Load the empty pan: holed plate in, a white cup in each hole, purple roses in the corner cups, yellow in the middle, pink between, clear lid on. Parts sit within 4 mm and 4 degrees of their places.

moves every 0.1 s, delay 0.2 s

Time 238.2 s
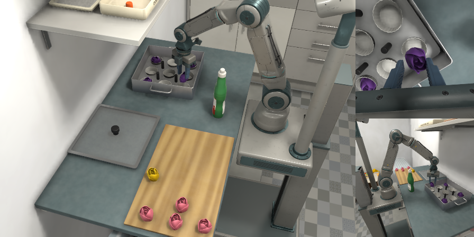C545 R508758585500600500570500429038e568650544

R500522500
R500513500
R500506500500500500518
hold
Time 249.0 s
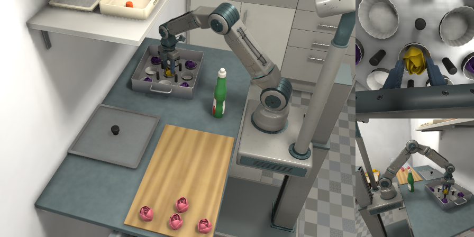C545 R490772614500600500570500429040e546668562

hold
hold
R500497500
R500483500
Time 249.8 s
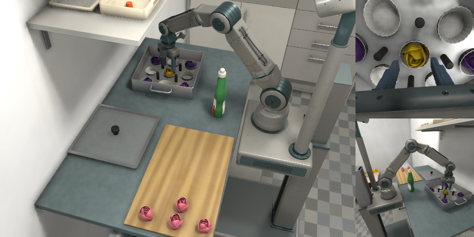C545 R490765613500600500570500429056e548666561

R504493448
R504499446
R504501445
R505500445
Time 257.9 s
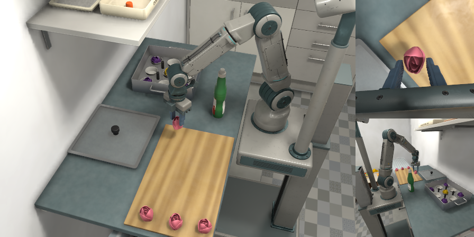C545 R502753508500600499570499429041e575647523

R498499556
R498500555
R497500555e493502509
R497500555
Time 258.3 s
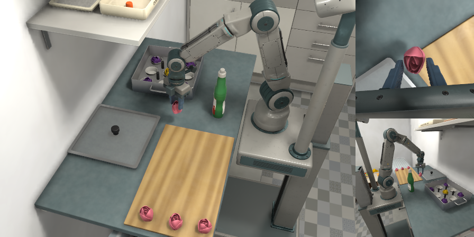C545 R501753531500600500571500429041e575646529

R498500555
R498500556
R498500556
R497500555
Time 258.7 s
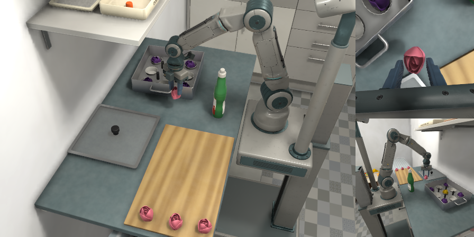C545 R499753555500600499571499429041e571648534

R497499555
R498499555
R498500555
R498500555
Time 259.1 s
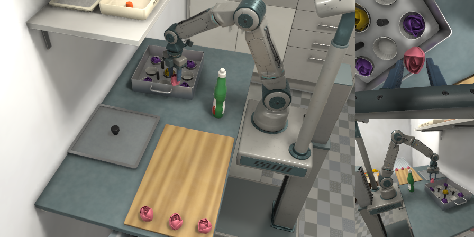C545 R498753578500600499570499429041e565651541

R497500555
R498500555501500500500e482516524
R498500555e482518525
R498499555
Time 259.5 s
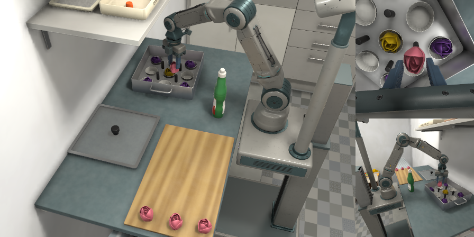C545 R497753602500600499570499429041e558656551

R498499554
R498500549
R498500540
R499500523
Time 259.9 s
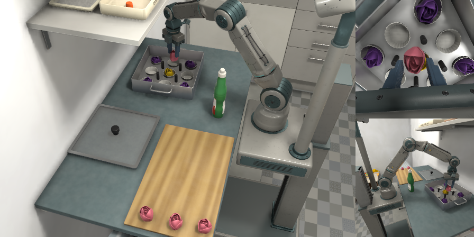C545 R496753626500600500571500429041e551665564

hold
hold
hold
R500513501
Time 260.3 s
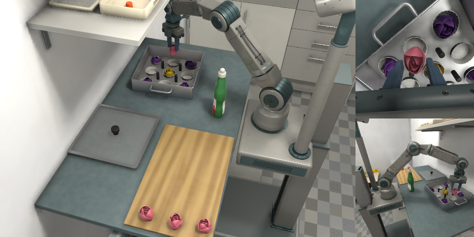C545 R495753637500600499571500429041e549670571

R499527501
R499536500
R499536500
R500530499
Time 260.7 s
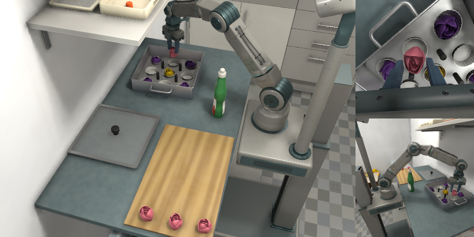C545 R495758637500600500571500429041e548672572

R500523500
R501513500
R501506500500500500516
hold
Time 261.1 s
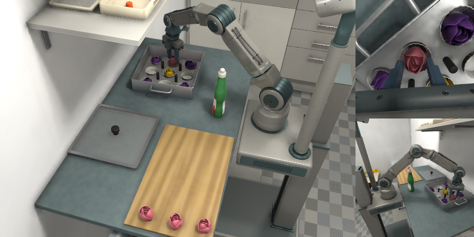C545 R495771637500600500570500429041e545676574

hold
hold
R500497500
R500483500e501495494
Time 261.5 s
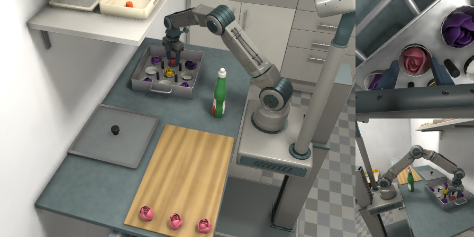C545 R495773637500600500570500429057e545676574

R500468497
R499464481
R497470464500500500503
R496482451
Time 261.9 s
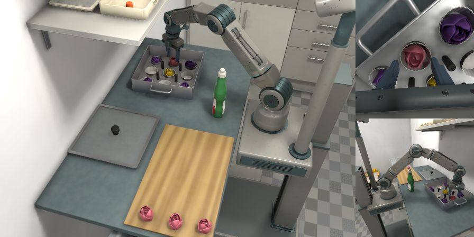C545 R495766636500600500570500429057e546674572

R495493445
R495500444
R495501444
R495500443
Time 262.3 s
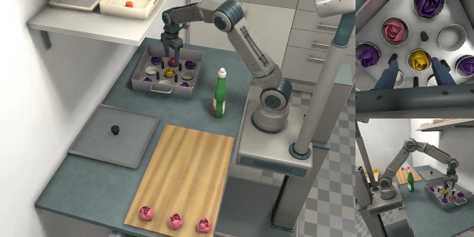C545 R493758618500600500571500429060e551664560

R495500443
R495500443e508490472
R494500443
R494500443
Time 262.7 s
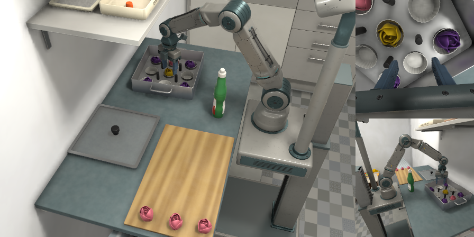C545 R491758593500600500570500429060e555657548

R495500444
R496500444
R495500443
R494500443
